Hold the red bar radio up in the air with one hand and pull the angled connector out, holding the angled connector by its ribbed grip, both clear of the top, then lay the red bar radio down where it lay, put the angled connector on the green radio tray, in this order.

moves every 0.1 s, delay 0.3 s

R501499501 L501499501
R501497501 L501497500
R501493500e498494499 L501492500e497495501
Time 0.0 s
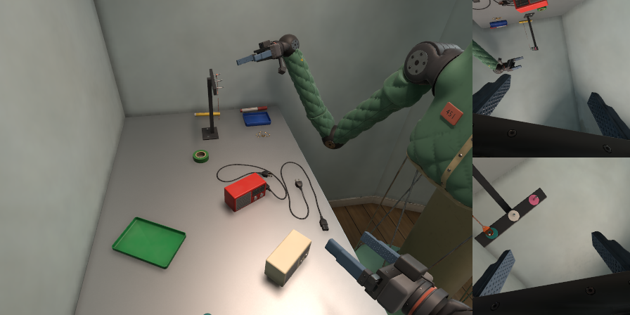C539 R508607526419507442550458425110e620709546 L552619334447507584422457454110e688675260

R501487500e499487498 L501486500e497488501
R502481501e500482499 L502481501e497482501
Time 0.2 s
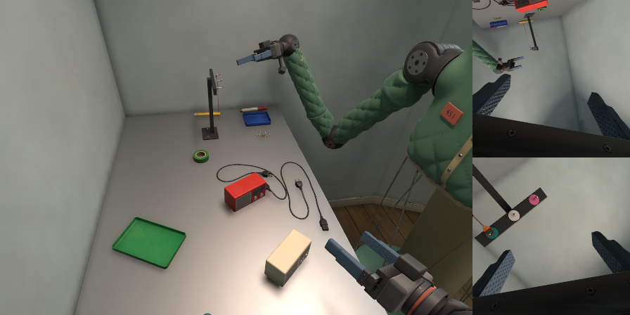C539 R508607526419507442550458425110e619709546 L552618334447507584422457454110e688675260

R502477501e498479501 L502477501e496480500
R501473500e495476502 L501473500e494478499
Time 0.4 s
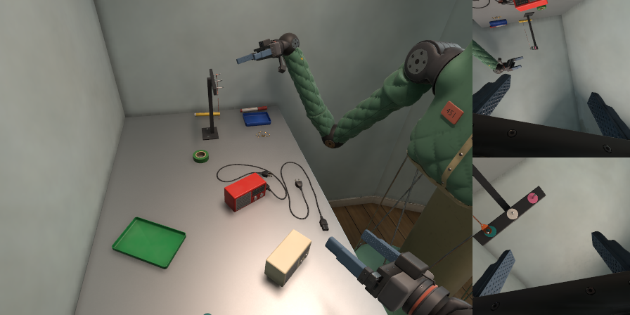C539 R508605526419507442550458425110e619708546 L552616334447507584422457454110e688674260

R501475500e495478501 L501475500e495479499
R501477501e497479500 L501477500e496480500
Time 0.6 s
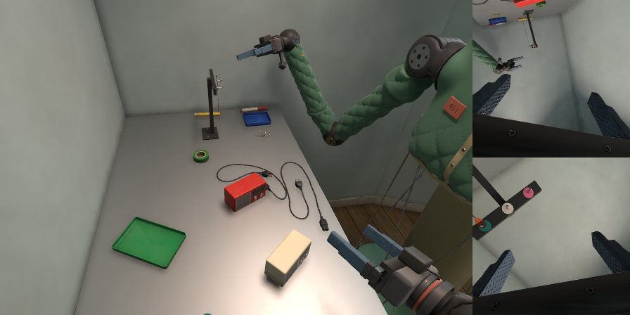C539 R508599526419507442550458425110e619701546 L552610334447507584422457454110e688667260

R501478501e498479500 L501478501e496481501
R501479501e499480499 L501479501e497481502
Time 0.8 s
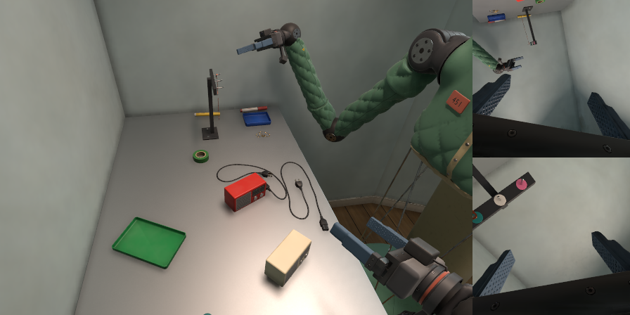C539 R508594526419507442550458425110e618696547 L552605334447507584422457454110e688662259

R501479500e499480499 L501479501e497481501
R501479500e499480499 L501479500e496481501
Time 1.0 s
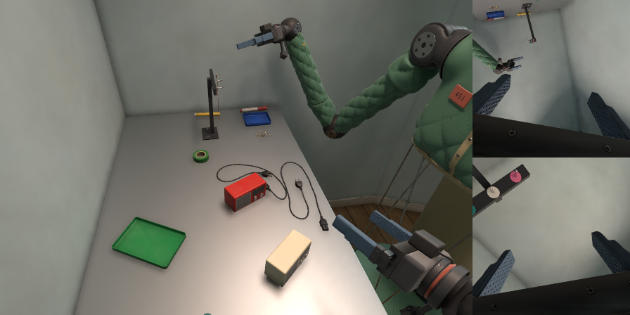C539 R508591526419507442550458425110e618694547 L552602334447507584422457454110e688660259

R501479501e498480499 L501479500e496481501
R501478501e498479499 L502478500e496481501
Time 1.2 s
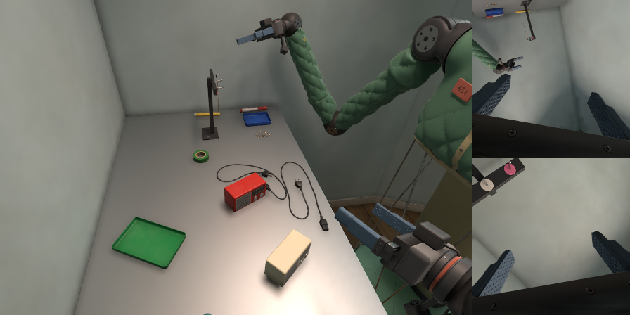C539 R508585526419507442550458425110e619687547 L552596334447507584422457454110e688653259

R502478501e499479499 L502478501e497480501
R502479501e499479499 L501479501e497480501
